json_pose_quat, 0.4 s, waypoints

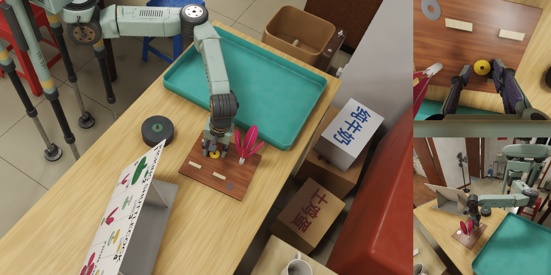R 789 -47 34, 1 0 -100, -96 -28 -1, 46. Base. Camera 1041 -661 1115, -23 50 -84, 84 53 8
{"arm": {"position": [0.789, -0.047, 0.034], "rotation": [0.004, -0.800, 0.600, -0.001], "gripper": 0.046}, "base": [0.000, 0.000, 0.000]}

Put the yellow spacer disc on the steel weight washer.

{"arm": {"position": [0.789, -0.047, 0.027], "rotation": [0.003, -0.800, 0.600, -0.002], "gripper": 0.045}, "base": [-0.001, 0.000, 0.000]}
